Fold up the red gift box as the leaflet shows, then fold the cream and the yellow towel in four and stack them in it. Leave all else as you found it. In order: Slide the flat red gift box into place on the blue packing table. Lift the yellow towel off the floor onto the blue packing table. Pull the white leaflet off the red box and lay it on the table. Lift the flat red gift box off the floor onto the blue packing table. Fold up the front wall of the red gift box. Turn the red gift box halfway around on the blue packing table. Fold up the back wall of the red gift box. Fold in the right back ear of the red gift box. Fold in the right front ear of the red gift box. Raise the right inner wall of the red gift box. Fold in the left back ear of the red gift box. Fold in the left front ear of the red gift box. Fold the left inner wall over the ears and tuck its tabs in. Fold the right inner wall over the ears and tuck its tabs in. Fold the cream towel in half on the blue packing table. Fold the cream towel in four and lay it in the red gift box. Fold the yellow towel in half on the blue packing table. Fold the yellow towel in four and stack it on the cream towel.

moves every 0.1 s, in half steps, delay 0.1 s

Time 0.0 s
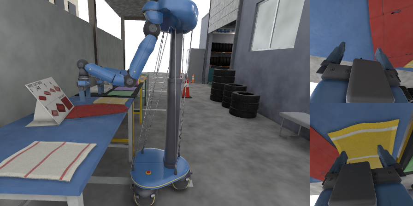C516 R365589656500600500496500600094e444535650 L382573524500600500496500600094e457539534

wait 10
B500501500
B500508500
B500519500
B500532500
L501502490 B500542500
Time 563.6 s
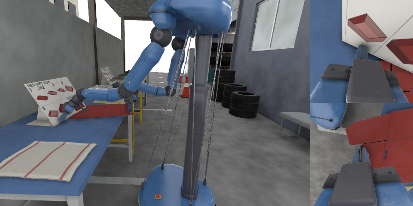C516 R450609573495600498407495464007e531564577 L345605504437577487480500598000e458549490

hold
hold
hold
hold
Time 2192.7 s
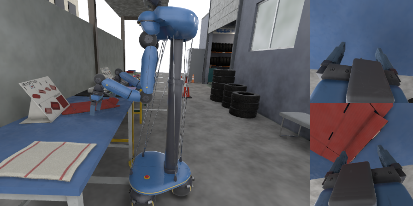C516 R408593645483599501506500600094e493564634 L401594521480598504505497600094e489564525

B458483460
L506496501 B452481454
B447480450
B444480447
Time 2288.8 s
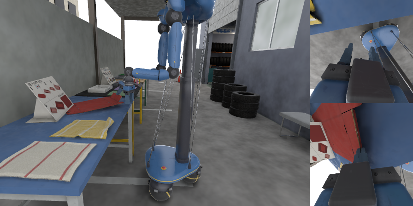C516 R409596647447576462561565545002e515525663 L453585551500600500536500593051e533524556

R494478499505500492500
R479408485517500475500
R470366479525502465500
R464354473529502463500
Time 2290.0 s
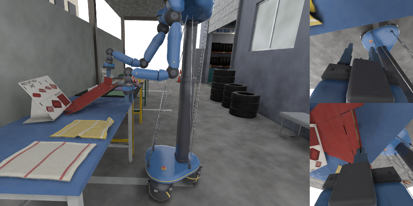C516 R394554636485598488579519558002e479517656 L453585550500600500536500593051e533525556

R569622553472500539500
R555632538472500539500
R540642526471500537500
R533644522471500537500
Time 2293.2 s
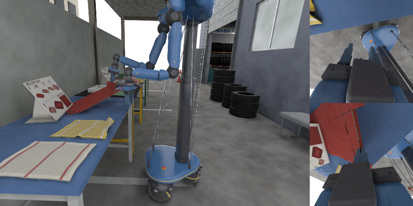C516 R393552636486599490579517558002e477515656 L453585551500600499536500593051e533524556

R475446480513502487500
R511514507497500507500
R545576533483500525500
R566614548475500535500
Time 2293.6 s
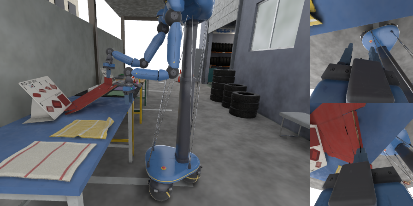C516 R394554636484598490579519558002e479517656 L453585550500600500536500593051e533524556

R570624550471500540500
R555632541471500540500
R539642528471500537500
R532646520471500537500
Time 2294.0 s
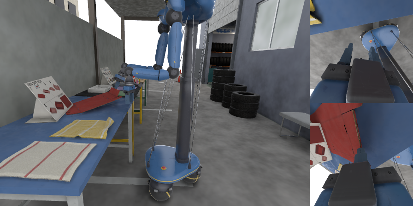C516 R406583645458585469568552551000e510524663 L453585551500600499536500593051e533524556

R526612519478502528500
R513550513
R500508504498502504500
hold
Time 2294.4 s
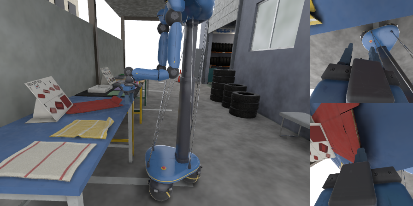C516 R409597647447576461561566545000e514525663 L453585551500600500536500593051e533524556

hold
R503496501500500500522
R504494502
hold
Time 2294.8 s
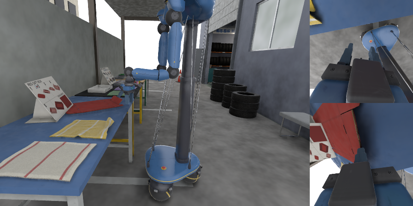C516 R409597648447575461561566544000e515525663 L453585551500600500536500593051e533524556

hold
hold
hold
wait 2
R499500498498500501500
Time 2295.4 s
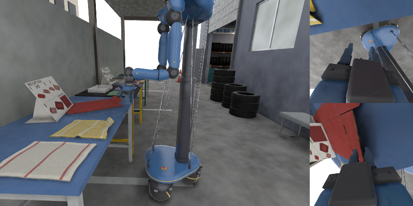C516 R409596648447575461561566544022e515525663 L453585551500600500536500593051e533524556

R497502495498498504500
R493504493496498505500
R492506491496498505500
R489510490
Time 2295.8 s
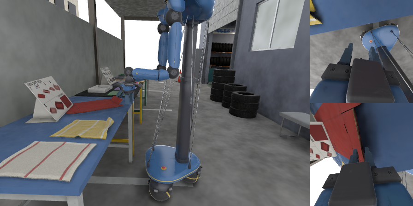C516 R408598646445573459558568544022e514525663 L453585551500600499536500593051e533524556

R489512490
R489514490502500499500
R489514490503500498500
R486512490506500494500
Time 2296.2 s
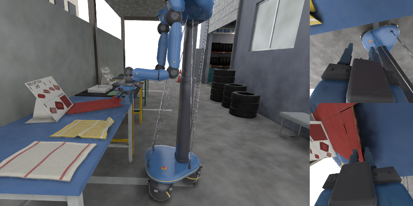C516 R406601644446573459559568544022e510524663 L453585551500600499536500593051e533524556

R486512490509500487500
R487510491514500481500
R490508492518500477500
R491506494519500474500
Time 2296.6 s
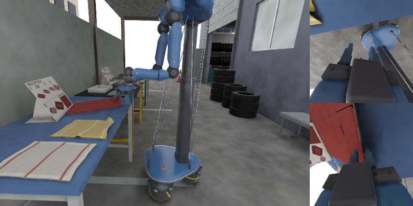C516 R403603642456584467567555551022e503524663 L453585551500600499536500593051e533524556

R491504494521500473500
R491506494521500473500
R492508495519500474500
R495508496517500478500
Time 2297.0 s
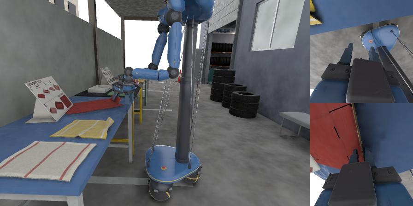C516 R401605641475595480576532557022e491521660 L453585551500600499536500593051e533524556

R495506496514500481500
R498504497512500485500
R499502498508500490500
R500500500504500495500
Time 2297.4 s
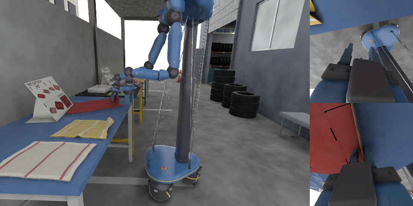C516 R401606640485598489578519559022e484519658 L453585551500600499536500593051e533524556

hold
hold
R500500500500500500478
hold
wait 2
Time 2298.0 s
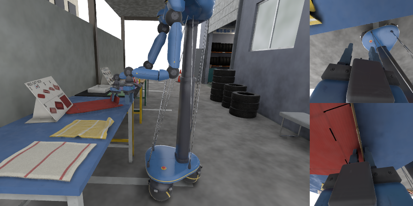C516 R401606640486598490579517559010e482518658 L453585551500600499536500593051e533524556

hold
hold
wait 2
R508494505
R513488509
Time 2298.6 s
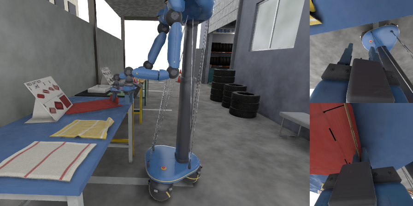C516 R400605640486598490578518559006e483518658 L453585551500600500536500593051e533524556

R516486511
R517486513
R517494513
R514498510
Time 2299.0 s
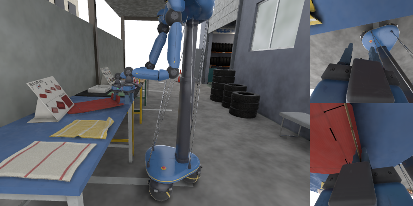C516 R404603643486598490578518559006e488520659 L453585551500600500536500593051e533524556

R509500506
hold
hold
R486418490
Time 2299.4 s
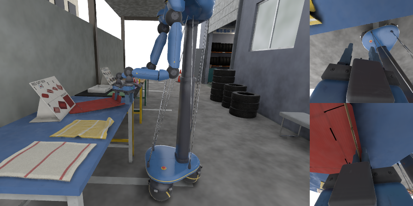C516 R405603644486598490579518559006e489521659 L453585551500600500536500593051e533524556

R471338480
R455302467
R426288443
R425332441
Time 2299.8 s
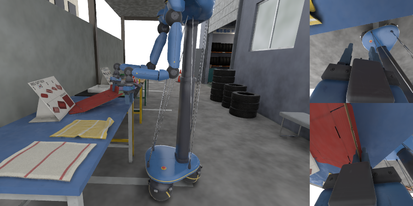C516 R398569638486598489579517559006e481517657 L453585551500600499536500593051e533524556

R497500499
R566656553
R572702558
R552692541501500502500
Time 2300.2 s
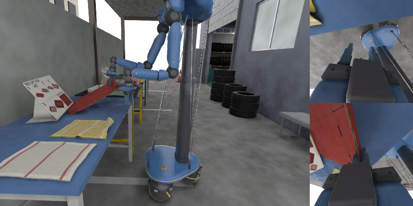C516 R400577640487599490579517559006e488520659 L452585550500600500536500593051e533525556

R526616519
R495466496
R470350479
R443302455
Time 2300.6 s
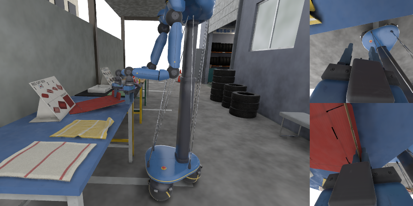C516 R403586642486598489578517560006e489520659 L453585551500600499536500593051e533524556

R414284431
R453390463
R535576530
R576692561
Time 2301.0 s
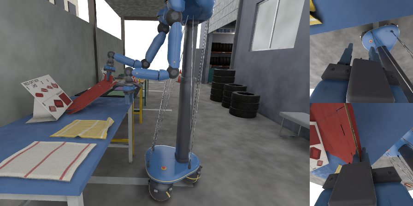C516 R393558634487599489578517560006e481517657 L453585550500600500536500593051e533525556

R564700549
R542680533
R513558509
R484408486
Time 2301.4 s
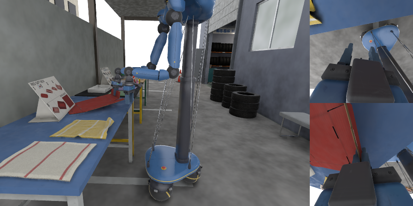C516 R405598644487599489579517559006e490521659 L453584551500600499536501593051e533524556

R462322470
R431292447
R417306436
R483460487
